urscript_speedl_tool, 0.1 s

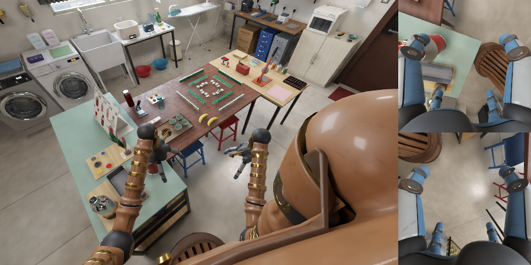R 254 868 457, -7 99 10, 47 -6 88, 195, tips 0 -110 179, 109 0 179, 0 109 179, -109 0 179. L -207 814 427, 3 100 5, 97 -4 24, 195, tips 0 110 179, 110 0 179, 0 -110 179, -110 0 179. Base. Head -29 52. Camera 1150, 0 79 61, 100 0 0

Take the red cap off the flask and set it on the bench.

speedl(in_tool([0.003, -0.016, -0.010, -0.03, 0.01, 0.00]), a=5) # right
rq_move(0) # right
set_thumb([0.000, 0.000, 0.000]) # right
set_index([0.000, 0.000, 0.000]) # right
set_middle([0.000, 0.000, 0.000]) # right
set_ring([0.000, 0.000, 0.000]) # right
speedl(in_tool([-0.011, -0.013, -0.006, -0.02, 0.03, 0.00]), a=5) # left
rq_move(0) # left
set_thumb([0.000, 0.000, 0.000]) # left
set_index([0.000, 0.000, 0.000]) # left
set_middle([0.000, 0.000, 0.000]) # left
set_ring([0.000, 0.000, 0.000]) # left
set_base([-0.006, 0.007, 0.01])
set_head([0.00, 0.00])
